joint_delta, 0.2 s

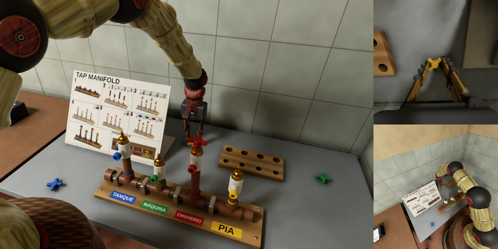R joints 34 42 30 66 0 41 -13, 597 -388 24, 0 0 -100, 36 93 0, 35. Torso joints 263. Base. Camera -177 -322 638, 82 -4 -57, -4 -100 2

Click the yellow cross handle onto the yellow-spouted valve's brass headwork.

R505478501516500506493465
